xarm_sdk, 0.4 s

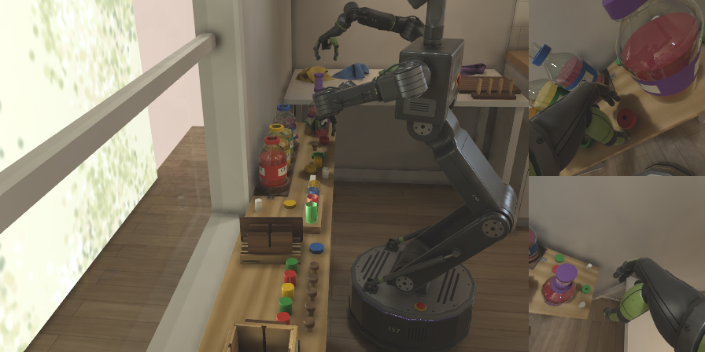R 524 -298 333, -1 1 -100, 100 9 0, 62, tips 15 8 124, 24 85 125, 6 85 125, -10 40 66, -22 39 60. L 452 -96 52, 0 1 -100, -94 -34 0, 63, tips 15 -8 125, 24 -86 126, 6 -85 125, -10 -40 66, -22 -39 60. Base. Camera -291 1777 825, 44 -79 -44, -88 -47 -4
right.set_servo_cartesian([524.3, -298.3, 333.3, -179.7, -0.4, 95.1])
right.set_gripper_position(550)
right.move_thumb(14.9, 8.2, 124.4)
right.move_index(23.8, 85.3, 125.4)
right.move_middle(6.3, 85.3, 125.5)
right.move_ring(-9.7, 39.9, 65.8)
right.move_little(-21.7, 38.6, 59.7)
left.set_servo_cartesian([451.6, -96.2, 52.0, -180.0, 0.7, -70.0])
left.set_gripper_position(556)
left.move_thumb(14.9, -7.8, 124.7)
left.move_index(24.0, -86.4, 125.8)
left.move_middle(6.3, -84.8, 125.2)
left.move_ring(-10.0, -39.9, 66.0)
left.move_little(-21.6, -38.8, 59.7)
base.move(0.0, 0.0, 0.0)

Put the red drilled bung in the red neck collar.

right.set_servo_cartesian([524.3, -298.5, 332.9, -179.7, -0.3, 95.3])
right.set_gripper_position(552)
right.move_thumb(15.1, 8.1, 124.4)
right.move_index(23.8, 85.5, 125.4)
right.move_middle(6.3, 85.5, 125.5)
right.move_ring(-9.7, 40.0, 65.6)
right.move_little(-21.6, 38.6, 59.7)
left.set_servo_cartesian([450.8, -96.7, 29.6, -179.9, 0.6, -70.0])
left.set_gripper_position(447)
left.move_thumb(14.9, -12.7, 124.7)
left.move_index(23.5, -80.0, 125.8)
left.move_middle(6.3, -76.4, 125.3)
left.move_ring(-10.0, -40.0, 66.2)
left.move_little(-21.4, -38.8, 59.7)
base.move(-0.1, 0.1, 0.0)
